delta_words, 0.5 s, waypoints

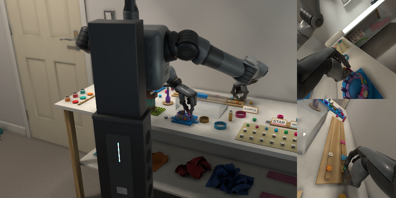R 496 704 1695, -1 100 1, -57 -1 82, 2, tips 17 32 108, 25 56 110, 6 45 63, -13 42 57. L 183 657 1447, 18 97 -14, -80 22 55, 0, tips 17 -37 123, 24 -56 124, 6 -45 63, -14 -43 56. Base. Camera 725, -1 38 93, 100 3 0

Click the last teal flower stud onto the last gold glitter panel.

R right 1 away 1 ccw 3 open 4t500497500i500503500m500500500r500500500 L left 1 down 7 cw 2t503492497i499509497m500500500r500501500 B500500500
